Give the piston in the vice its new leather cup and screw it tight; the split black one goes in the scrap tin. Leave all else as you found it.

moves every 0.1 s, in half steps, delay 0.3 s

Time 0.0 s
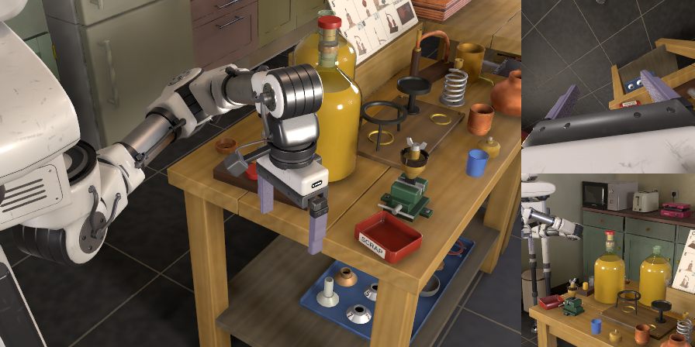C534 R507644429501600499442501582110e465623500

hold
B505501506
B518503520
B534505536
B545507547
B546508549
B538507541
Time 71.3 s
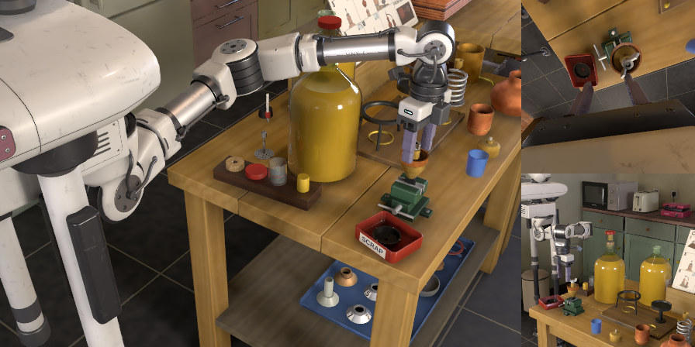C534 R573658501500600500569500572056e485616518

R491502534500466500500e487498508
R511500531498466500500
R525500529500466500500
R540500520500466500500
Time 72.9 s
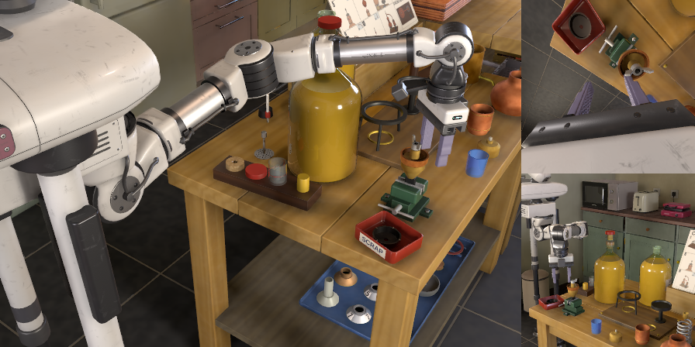C534 R581658500500600501474499597056e492614512

R494502537500466500500
R511500545500466502500
R526500549500466502500
R541500540500466500500
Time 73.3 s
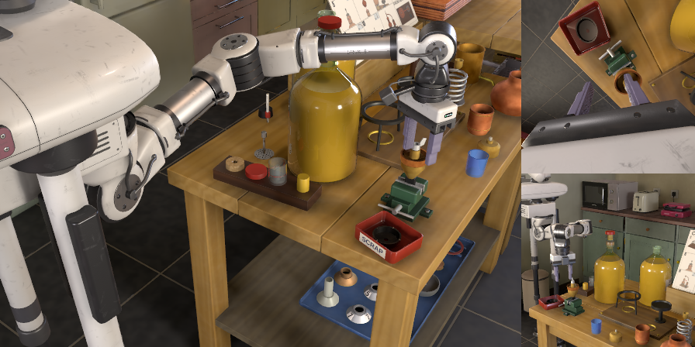C534 R575658502501600500451500587056e486613517

R547500531500466500500
R547500515502468500500
R540500500502468500500
R532500483502468498500
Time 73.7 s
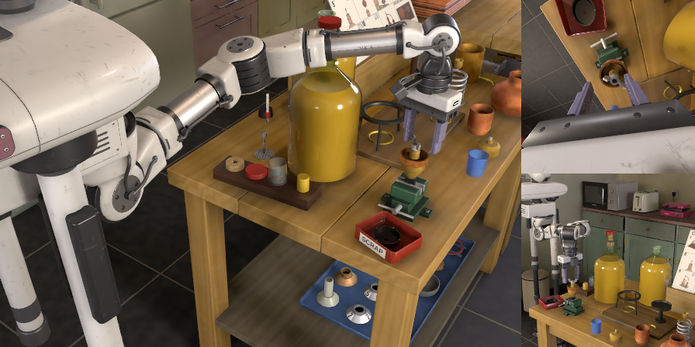C534 R580658512500600500430500571056e490614513

R520500471502466498500e514492484
R504500463500466498500
R490500463500468500500
R477502471500468500500
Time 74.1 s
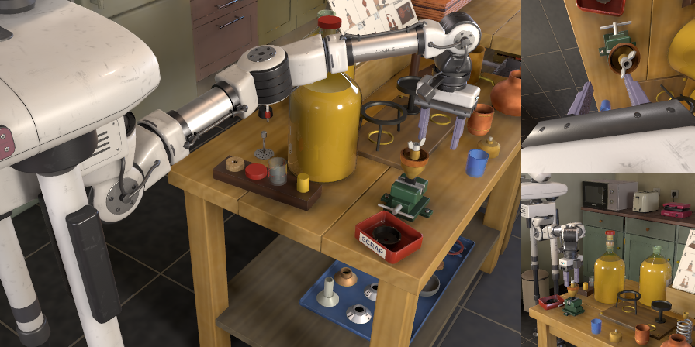C534 R588658513500600500414500552056e499614505

R471500480500466500500
R466500503498464500500
R467500519498466500500
R473502536500466500500e471492523
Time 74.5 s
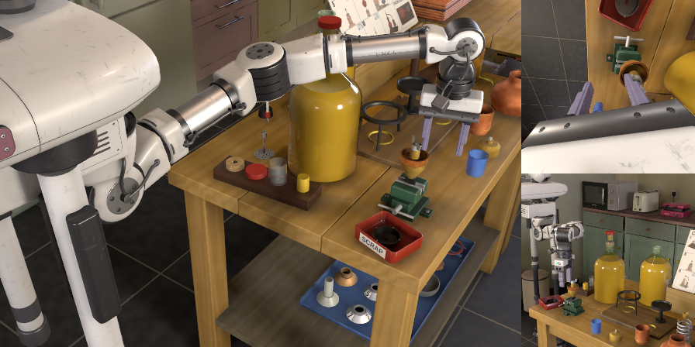C534 R587658506500600501405500532056e497613507

R479500546500466500500
R479500534500464500500
R476500514500464502500
R484500500500464502500
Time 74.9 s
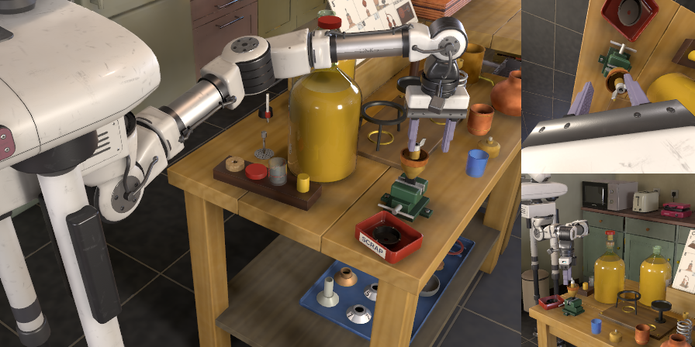C534 R581658507500600500400500507056e490612513

R496500499500464500500
R500500500500478500500
hold
hold
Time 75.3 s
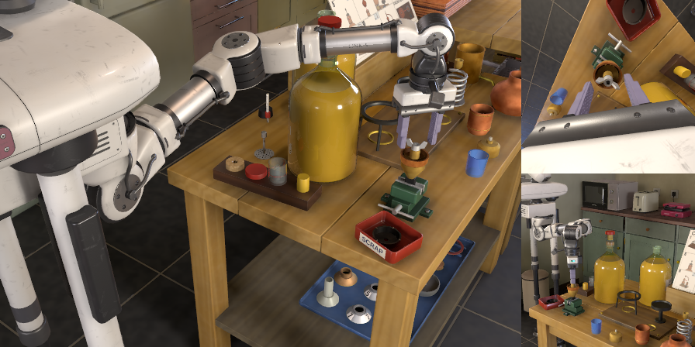C534 R576658513500600500403500476056e486612516

hold
R502500500500500500472
hold
R500500500
hold
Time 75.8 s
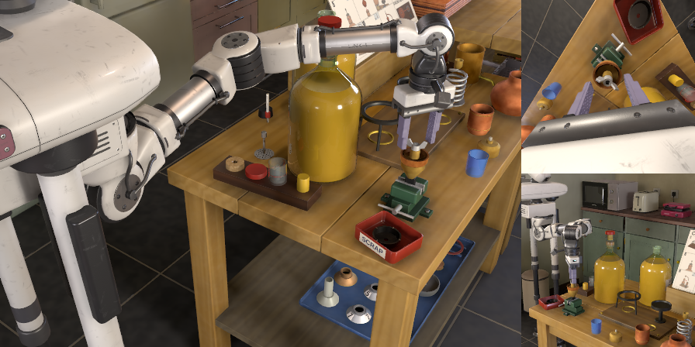C534 R576658513500600500406500467056e486612516

hold
hold
R500500500500524500500e498496500
R500500500500568500500
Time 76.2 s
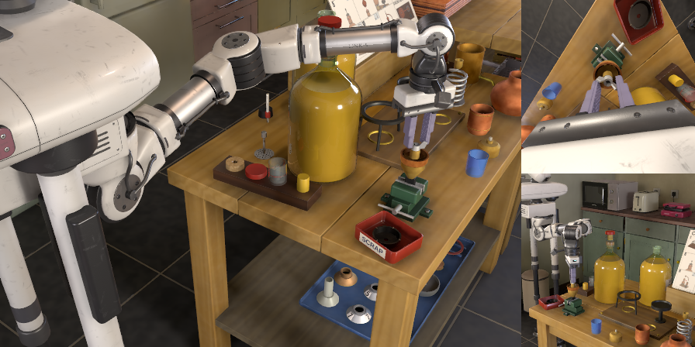C534 R576658513500600500406500467028e487612516

R500500500498598500500e500504500
R500500500498608500500
R500500500500600500500
R500500500500582500500e500506502
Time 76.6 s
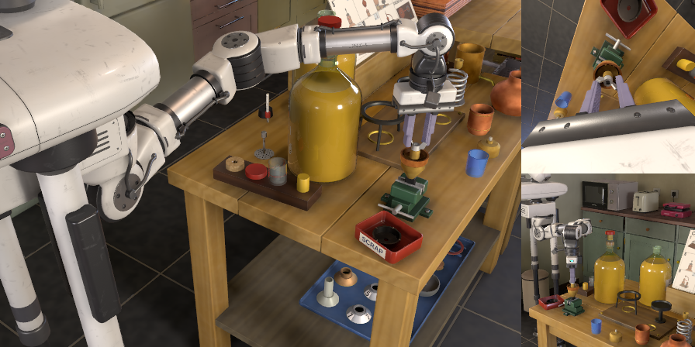C534 R576658513500600500400500499028e486612516

R500500500500568500500
R500500500500564500500
R500500500500562500500e500502500
R500500500500562500500
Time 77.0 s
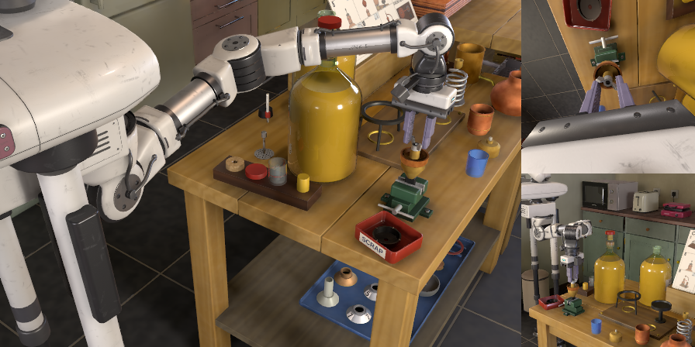C534 R576658513500600500418500557028e487613516

R500500500500564500500
R500500500500564500500e500502500
R500500498500564500500
R500500498500564500500
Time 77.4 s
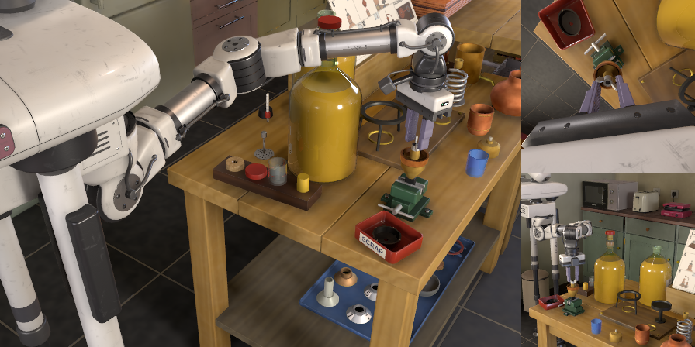C534 R576658513500600500458500591029e487614516

R500500500500556500500
R500500500500542500500e500498500
R500500500500496500500
hold
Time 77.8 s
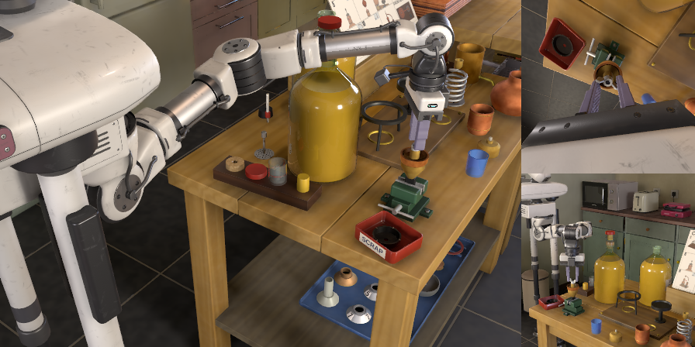C534 R576658513501600500502500600030e487615516

hold
hold
hold
R500488500500492500540
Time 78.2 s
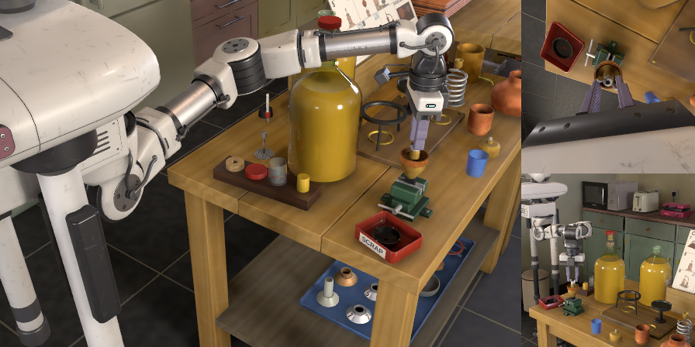C534 R576658513501600500503500600028e487615516

R500472500500482502540
R498450498500486502540
R493436497500496500540
R482432491500500500535
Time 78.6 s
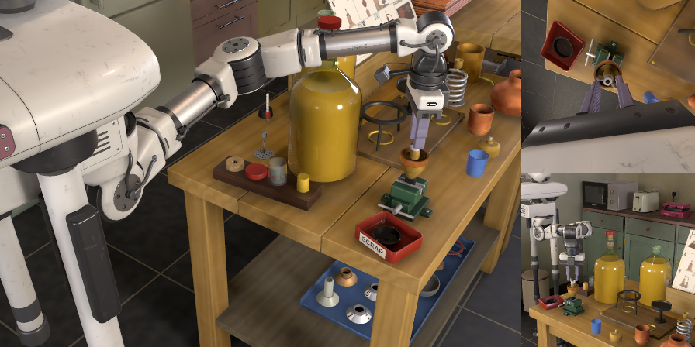C534 R576656513500600500499500600028e487614516

R472436486
R470450486500500500500
R476466489e479476505
R487484494e488486502
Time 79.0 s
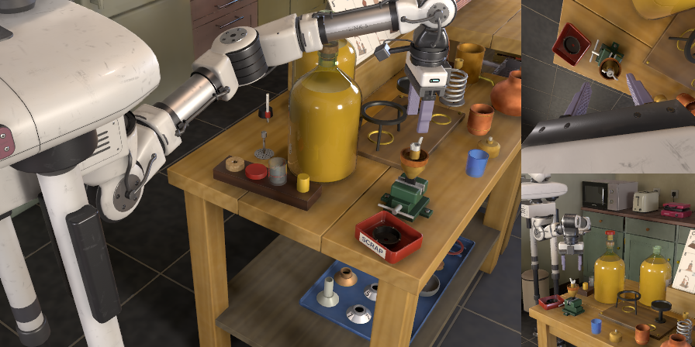C534 R574643511500600500495500600068e487609515

hold
hold
hold
hold
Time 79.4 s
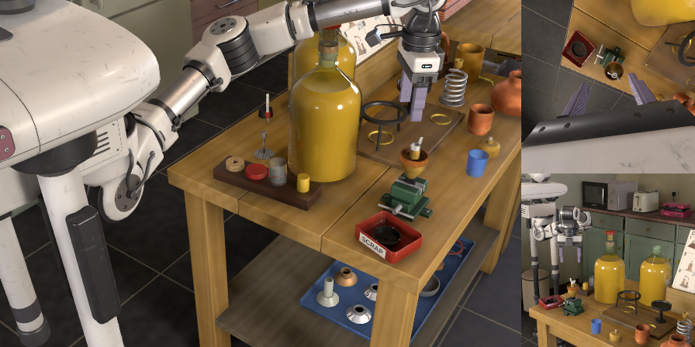C534 R569637510500600500495500600070e483604516

hold
hold
hold
R500500502
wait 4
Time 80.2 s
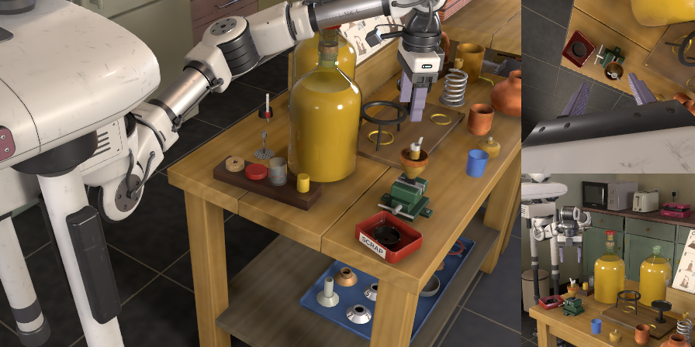C534 R570637510500600500495500600070e483605516

hold
hold
hold
hold
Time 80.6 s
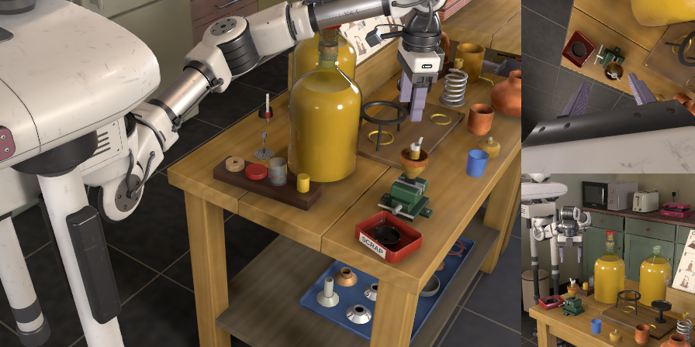C534 R570637510500600500495500600070e483605516

hold
hold
hold
hold
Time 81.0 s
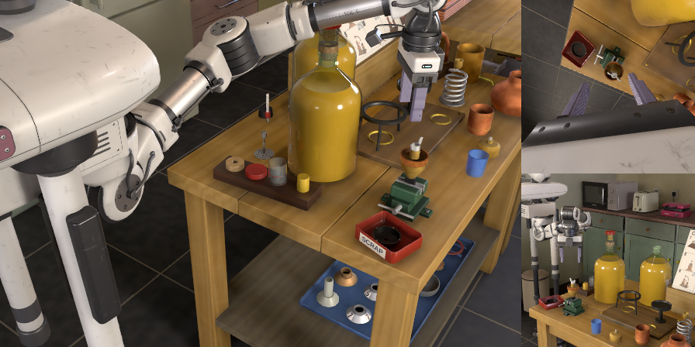C534 R570637510500600500495500600070e483605516

done
